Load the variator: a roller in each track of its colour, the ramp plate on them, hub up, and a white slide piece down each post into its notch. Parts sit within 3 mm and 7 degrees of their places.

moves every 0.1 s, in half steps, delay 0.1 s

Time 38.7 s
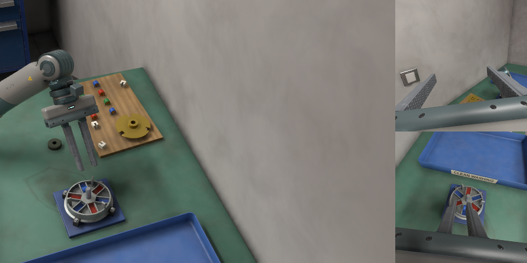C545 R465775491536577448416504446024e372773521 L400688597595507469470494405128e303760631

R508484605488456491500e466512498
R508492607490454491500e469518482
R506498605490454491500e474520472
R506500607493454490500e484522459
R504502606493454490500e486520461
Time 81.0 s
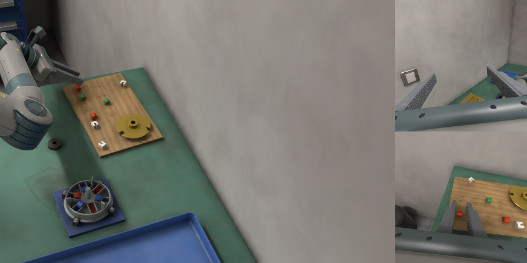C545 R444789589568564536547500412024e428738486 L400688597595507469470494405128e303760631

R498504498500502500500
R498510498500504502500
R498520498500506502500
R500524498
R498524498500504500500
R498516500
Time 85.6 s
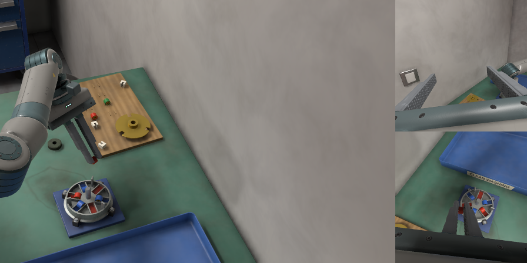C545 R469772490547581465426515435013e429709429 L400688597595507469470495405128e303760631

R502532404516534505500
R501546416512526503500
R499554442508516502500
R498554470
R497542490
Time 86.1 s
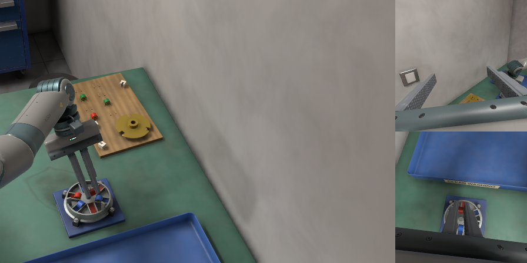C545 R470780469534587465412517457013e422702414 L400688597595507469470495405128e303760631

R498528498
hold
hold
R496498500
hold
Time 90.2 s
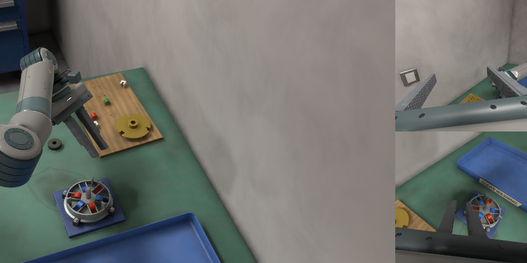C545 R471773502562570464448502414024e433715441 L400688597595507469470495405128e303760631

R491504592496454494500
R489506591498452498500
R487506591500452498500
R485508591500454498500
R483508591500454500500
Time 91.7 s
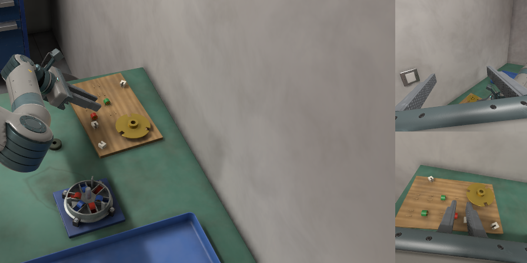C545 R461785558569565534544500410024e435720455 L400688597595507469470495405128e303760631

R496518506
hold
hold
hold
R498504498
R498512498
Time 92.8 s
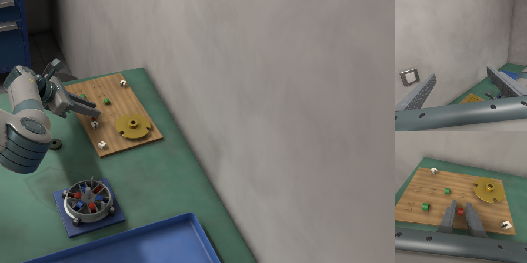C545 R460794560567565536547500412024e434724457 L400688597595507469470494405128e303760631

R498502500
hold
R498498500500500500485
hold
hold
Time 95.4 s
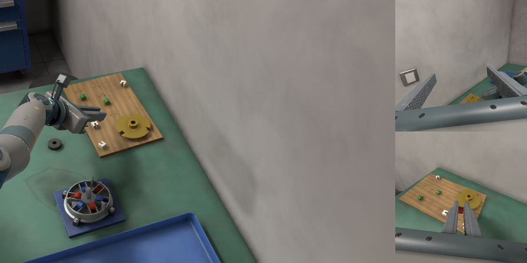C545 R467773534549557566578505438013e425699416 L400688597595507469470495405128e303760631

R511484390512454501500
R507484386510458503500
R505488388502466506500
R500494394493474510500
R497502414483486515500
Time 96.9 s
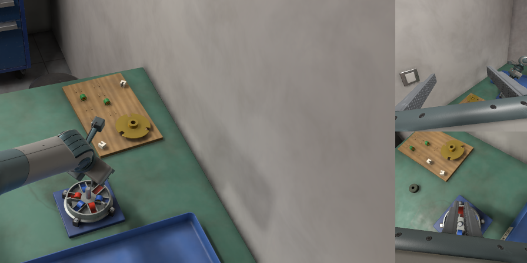C545 R472779486514586549583517446013e409683396 L400688597595507469470495405128e303760631

R496542494
R496526500
R496512500
hold
R498498500
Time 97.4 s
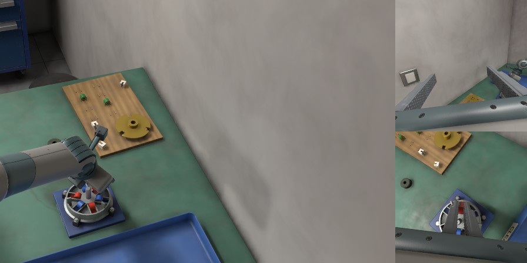C545 R471786485513588546581517444013e412686399 L400688597595507469470495405128e303760631

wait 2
R498500502
R498504502
R498506502
R498504500
R500502498
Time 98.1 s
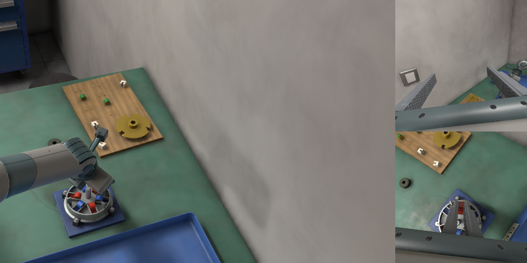C545 R472788485513588546581517444013e412686400 L400688597595507469470495405128e303760631

R500502498
R500504500
R498504500496502496500
R496506500492500492500
R496506500491500485500
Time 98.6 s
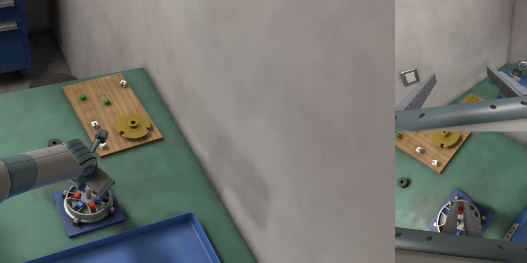C545 R472789485514588545581516444013e412687400 L400688597595507469470495405128e303760631

R496508500491500485500
R496506502491500485500
R496502502493500490500
hold
hold
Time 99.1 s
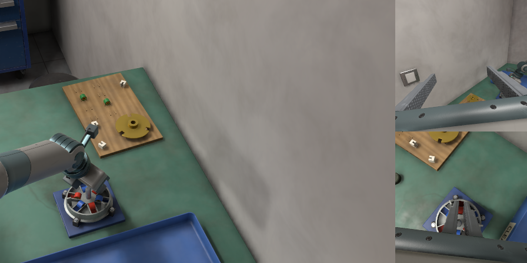C545 R472790486523589539582503443013e412687400 L400688597595507469470495405128e303760631

hold
hold
R498498500500500500510
R498498500500500500503
R496492502
R496480502
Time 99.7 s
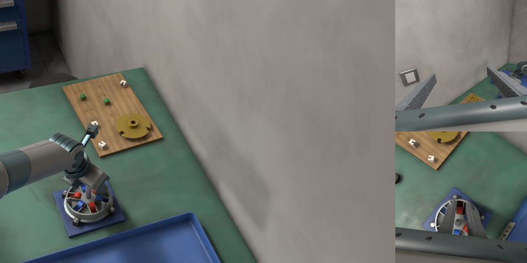C545 R472790485523589539582503443021e412687400 L400688597595507469470495405128e303760631

R496462502502500498500
R498444502504500496500
R500438506510498493500
R501442512517498489500
R505454518523496485526
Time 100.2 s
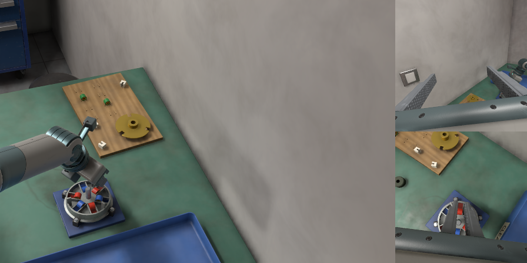C545 R472782486525588541582503443016e410684397 L400688597595507469470495405128e303760631

R507464522529496480500
R508470527533496478500
R508476529535496476500
R510478533537496476500
R512482533538498474500
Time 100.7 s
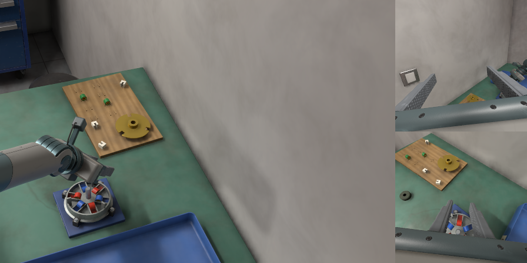C545 R474775491535573559584503446042e405681393 L400688597595507469470495405128e303760631

R512486537535498476500
R512490541533500478500
R513492549529502480500
R517494553521508485500
R521496559515512489500
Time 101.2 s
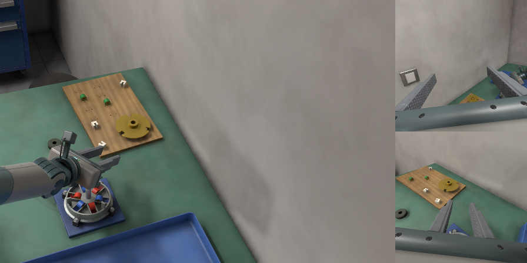C545 R477772499545548575585502448042e408685396 L400688597595507469470495405128e303760631

R520498561506514494500
R519502559502516496500
R517502557498518500500
R515504553494518504500
R515506555490520507500
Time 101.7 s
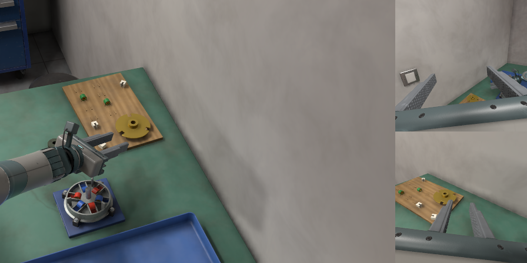C545 R482773512555541573579502439042e415692403 L400688597595507469470495405128e303760631

R516508563487522509500
R517510577485526511500e563512584
R519514589483530515500
R516518597483532519500
R514524599483534519500
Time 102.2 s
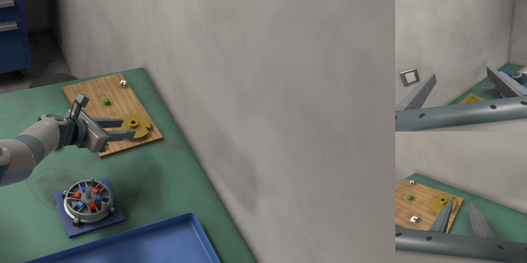C545 R487775528563551558567501426042e426696418 L400688597595507469470495405128e303760631

R513528593485534517500
R509532587489532513500
R508538573493526510500
R503540552496518504500
R502538530
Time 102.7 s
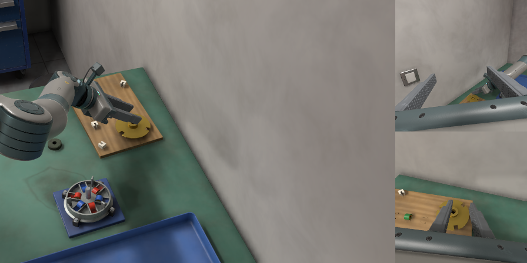C545 R490782548568564537548500412042e439700447 L400688597595507469470494405128e303760631

R499528514
R498516504
R496506502500500500500
hold
hold
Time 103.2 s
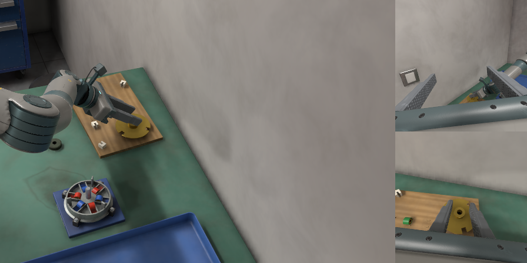C545 R491788552569564534544500410042e440704454 L400688597595507469470495405128e303760631

hold
R498496500
R498500500
R498506500
R496516500
R496522500
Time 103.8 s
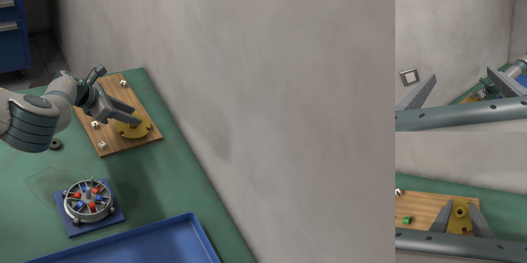C545 R491789552569564533544500410042e440705454 L400688597595507469470495405128e303760631

R496522500
R498516500
R498510500
hold
hold
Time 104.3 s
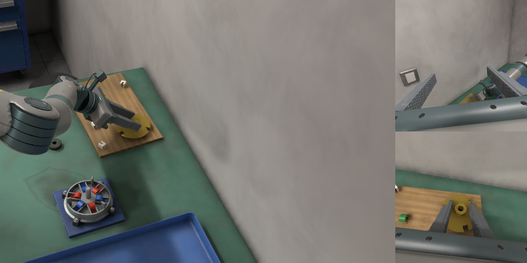C545 R491794552569564533544500410042e440707455 L400688597595507469470495405128e303760631

hold
R496496500500500500478
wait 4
R498498500500500500492
hold
hold
R498484500
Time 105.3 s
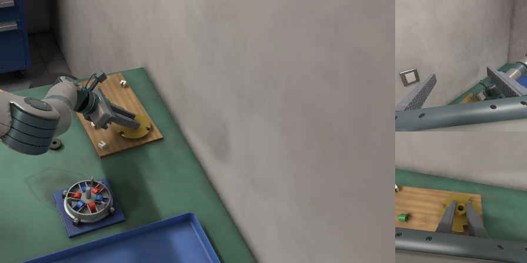C545 R490794552569565534544500410027e439707455 L400688597595507469470495405128e303760631

R496470498
R495446488500504500500
R492428469500506500500e502460470
R490420437500512500500e495454446
R483424407500516500500e487454423
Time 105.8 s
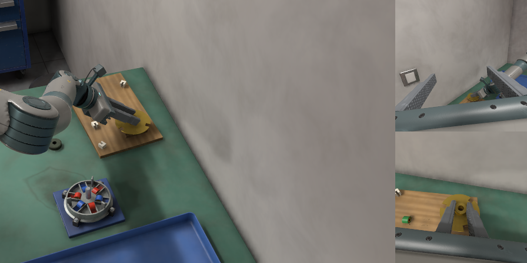C545 R490786550569565532543500410027e440703452 L400688597595507469470494405128e303760631

R477440384500518500500e477462410
R472452372500520498500
R468468366500520500500
R464474364498520500500
R460478365498520500500
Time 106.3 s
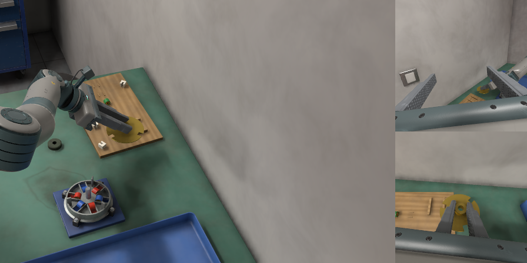C545 R485774525573564523530500405027e434695432 L400688597595507469470495405128e303760631

R454482367498520500500
R448486369500520500500
R446488371500520500500
R445496379500518498500
R448506393500518498500
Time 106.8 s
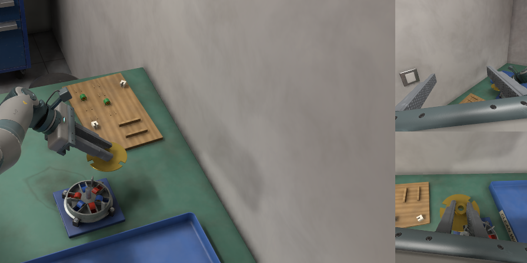C545 R476770495575565512516500401027e421691410 L400688597595507469470495405128e303760631

R457520417
R469530442498508500500
R482530467
R491522485
R496512496
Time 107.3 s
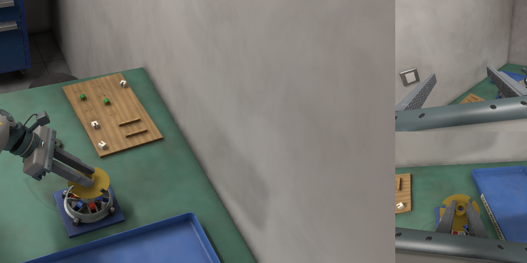C545 R468775478577564505507499400027e413689401 L400688597595507469470495405128e303760631

hold
hold
hold
R498504502502502502500
R498512502
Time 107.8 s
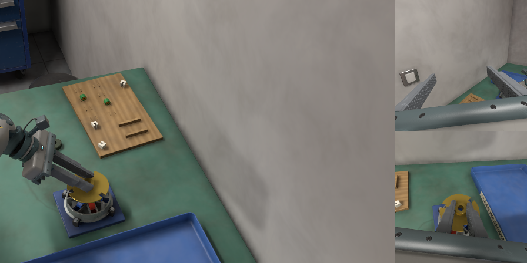C545 R467777477576564505507499400027e414689401 L400688597595507469470495405128e303760631

R498518502
R498520502
R498522500
R498522500
R498522500
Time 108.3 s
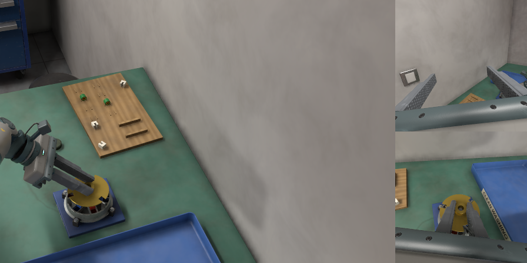C545 R468781478576565505506500400027e415691403 L400688597595507469470495405128e303760631

R498522500
R498518500
R498514500
hold
hold
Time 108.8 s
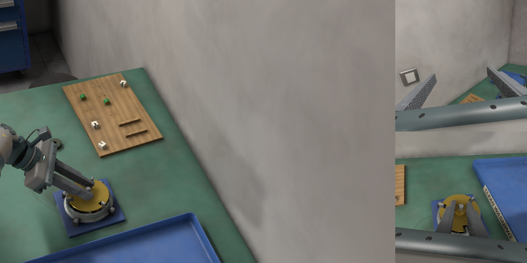C545 R468786478576565505506500400027e417693405 L400688597595507469470495405128e303760631

hold
hold
R498498500500500500510
hold
hold
hold
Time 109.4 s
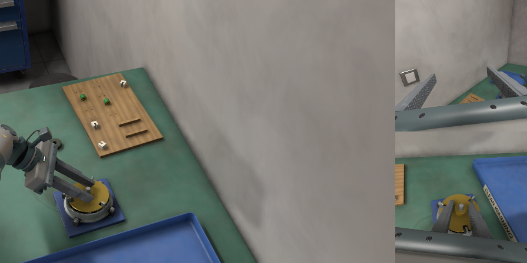C545 R468786478576565505506500400037e417693405 L400688597595507469470495405128e303760631

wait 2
R496484502
R496470502
R498450502
R498438508500502500500
R500438526500510500500
R501448550500518500489e547508555
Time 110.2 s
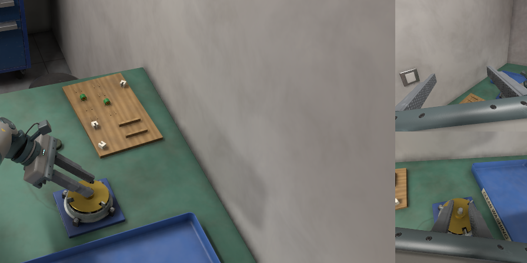C545 R468780478576565505506500400037e415690403 L400688597595507469470495405128e303760631

R504464574500530500500
R507478591498538498500
R504490600498544498500
R500498606498546500500
R496502608500546500500
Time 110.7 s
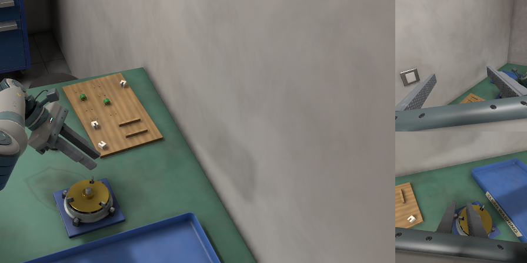C545 R469773493575565488484500401026e430696424 L400688597595507469470494405128e303760631

R492506608500546500500
R488508605500546500500
R486510607500546500500e525520680
R482512607500546500500e517496685
R480514607500546498500e509472685
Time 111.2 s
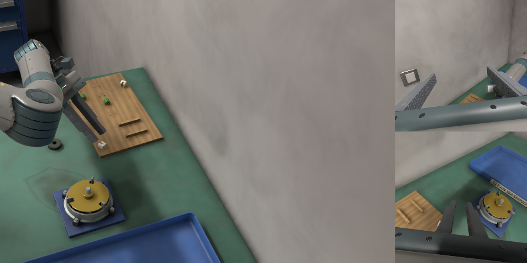C545 R468775517565566462450500413026e441705463 L400688597595507469470495405128e303760631

R478518603500546500500e495470682
R476522601500544500500e482474675
R477530591502542500500e471484659
R477538579502538500500e464494640
R485544557502528498500e466500604
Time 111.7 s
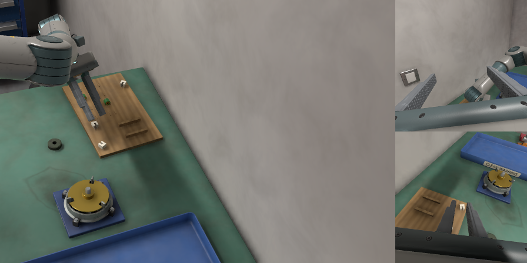C545 R464780540548565441424499436026e440700502 L400688597595507469470494405128e303760631

R490544537502518500500e472514570
R495536518e482520537
R496526506e489516519
Re494512508
hold
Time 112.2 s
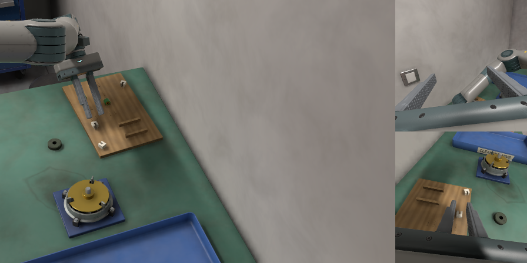C545 R462789548540565435415499447026e435702518 L400688597595507469470494405128e304760631

hold
hold
hold
R500506498
R500516498
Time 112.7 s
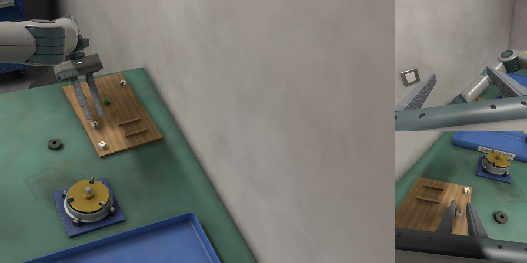C545 R462790548540566436415499447026e435702518 L400688597595507469470494405128e303760631

R498526498
R498532500
R498528500
R498518500
R498508498
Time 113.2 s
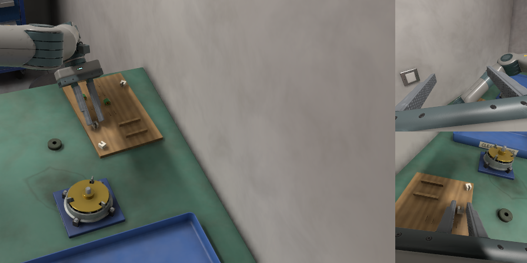C545 R462795548540566436415499447026e433706519 L400688597595507469470494405128e303760631

hold
hold
R498498498500500498484
hold
hold
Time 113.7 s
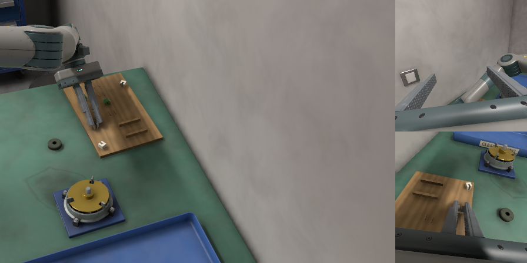C545 R462796548540565436415500447015e433707519 L400688597595507469470494405128e303760631

hold
R498498500500500500494
hold
hold
R498498498
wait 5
R500498498
hold
hold
R498498498
hold
R498496498
R498486498
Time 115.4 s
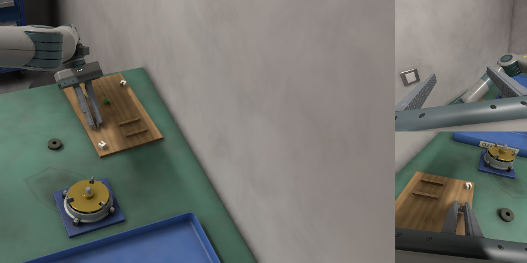C545 R462796548540565436415500447015e433707519 L400688597595507469470494405128e303760631

R498470498
R500446492
R503426482500498500500
R512416459500492500500e531424458
R522418429500488500500e538408432
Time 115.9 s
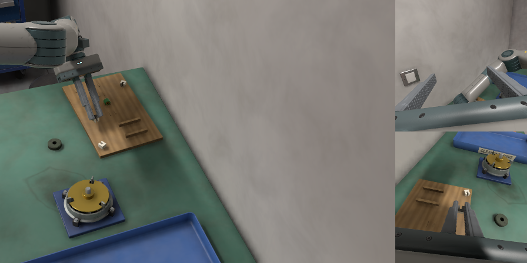C545 R462787546541565437416500446015e435702516 L400688597595507469470494405128e303760631

R530432402500484500500e537414412
R533448384498484502500 Le500500500
R535464376498482502500
R534476372498482500500
R530480372500482500500
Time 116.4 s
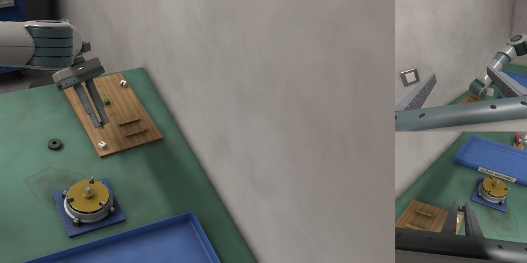C545 R470774524549565442424500435015e443685494 L400688597595507469470494405128e303760631

R524482369500482500500
R518484369500482500500
R514488369498482500500
R510494368498482500500
R508500372498482500500e463518344 Le500500500
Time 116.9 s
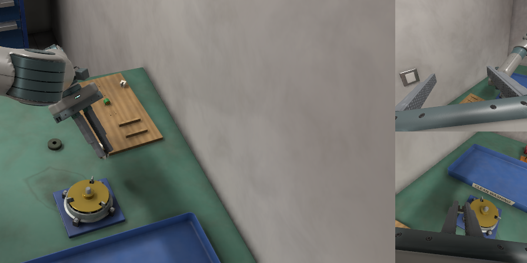C545 R475772495557565450434500425015e444680462 L400688597595507469470495405128e303760631

R505512380500484500500e453538349
R502524394500486498500e450548369
R501532422500490498500e461538412
R499538450498492498500e479524455
R497534476e493520488
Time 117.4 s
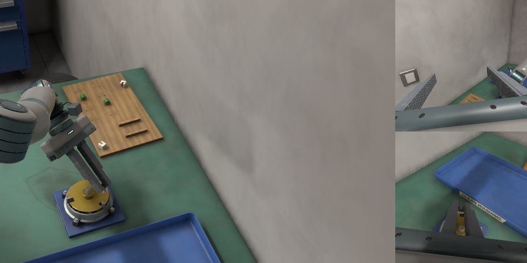C545 R476776472562565456442500418015e434686431 L400688596595507469470495405128e303760631

R498526492e500512500
Re502508504
hold
R496500500502500500500
hold
